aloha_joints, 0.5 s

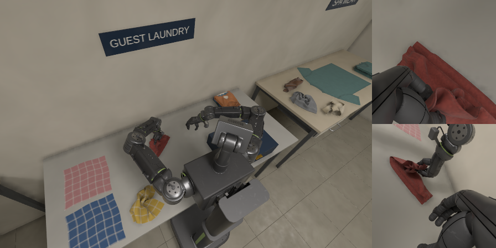R joints 85 59 -91 121 77 -51 13, 468 -130 161, 0 0 -100, 61 79 0, 37, tips 13 15 105, 18 64 105, 3 64 105, -11 65 102, -23 66 92. L joints 95 18 -124 72 106 -62 -12, 539 128 51, -31 53 -79, -39 69 61, 1, tips 10 -25 104, 18 -38 104, 3 -39 106, -11 -40 102, -23 -39 92. Torso joints 714. Base. Camera -147 306 1116, 54 -34 -77, -48 -88 5
[1.661, 0.315, -2.166, 1.257, 1.854, -1.079, -0.206, 0.02, 0.010, -0.025, 0.104, 0.018, -0.038, 0.104, 0.003, -0.039, 0.106, -0.011, -0.040, 0.102, -0.023, -0.039, 0.092, 1.481, 1.024, -1.584, 2.108, 1.343, -0.883, 0.230, 0.46, 0.013, 0.015, 0.105, 0.018, 0.064, 0.105, 0.003, 0.064, 0.105, -0.011, 0.065, 0.102, -0.023, 0.066, 0.092, 0.714, 0.000, 0.000, 0.000]

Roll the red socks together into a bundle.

[1.589, 0.193, -2.178, 1.067, 1.877, -1.188, -0.218, 0.00, 0.019, -0.071, 0.075, 0.013, -0.015, 0.089, 0.005, -0.025, 0.097, -0.010, -0.039, 0.102, -0.023, -0.039, 0.092, 1.481, 1.025, -1.583, 2.108, 1.345, -0.883, 0.228, 0.46, 0.013, 0.014, 0.104, 0.018, 0.064, 0.105, 0.003, 0.064, 0.105, -0.011, 0.065, 0.102, -0.023, 0.066, 0.092, 0.714, 0.000, 0.000, 0.000]
